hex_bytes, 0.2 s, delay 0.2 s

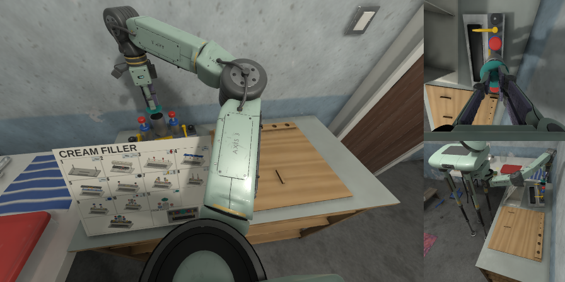R -232 318 494, 1 100 0, -30 1 95, 15. Base. Head -7 47. Camera 1341, 0 73 68, 100 0 0

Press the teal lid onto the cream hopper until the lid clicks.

8008008007FC80A7FDFF0800800800800800
